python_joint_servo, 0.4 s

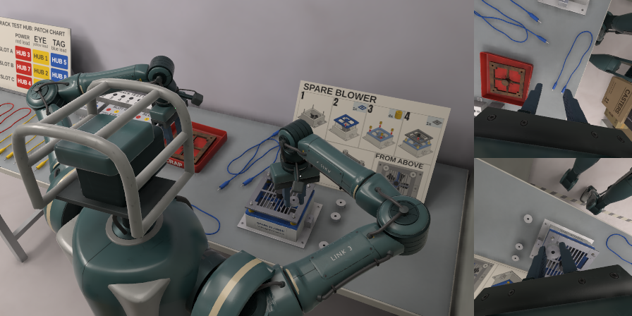R joints 103 31 -92 106 -78 91 -155, 416 -89 155, 0 1 -100, -76 64 1, 25. L joints 128 63 -107 115 -68 98 -27, 379 279 223, 1 0 -100, -98 -22 0, 42. Torso joints 365. Base. Camera -224 -486 968, 56 50 -66, 62 -78 -7
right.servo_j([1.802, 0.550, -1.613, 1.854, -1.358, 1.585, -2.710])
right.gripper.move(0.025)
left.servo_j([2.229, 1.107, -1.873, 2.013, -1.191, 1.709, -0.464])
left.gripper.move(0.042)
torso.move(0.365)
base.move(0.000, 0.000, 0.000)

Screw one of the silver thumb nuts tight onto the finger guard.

right.servo_j([1.788, 0.555, -1.622, 1.862, -1.374, 1.572, -2.707])
right.gripper.move(0.015)
